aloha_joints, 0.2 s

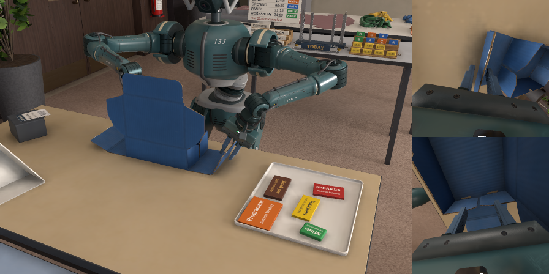R joints 97 35 -99 102 95 -84 -26, 448 -126 87, -1 -1 -100, 100 5 -1, 61. L joints 90 67 -101 109 106 -61 37, 430 231 50, 4 -44 -90, 2 -90 44, 26. Torso joints 303. Base. Camera 1531 695 709, -80 -40 -45, -44 90 -1
[1.571, 1.161, -1.769, 1.894, 1.856, -1.064, 0.650, 0.24, 1.693, 0.610, -1.736, 1.782, 1.660, -1.469, -0.458, 0.55, 0.303, 0.000, 0.000, 0.000]

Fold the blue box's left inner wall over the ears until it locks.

[1.534, 1.139, -1.777, 1.886, 1.838, -1.019, 0.653, 0.00, 1.677, 0.604, -1.745, 1.765, 1.666, -1.468, -0.470, 0.55, 0.302, 0.000, 0.000, 0.000]
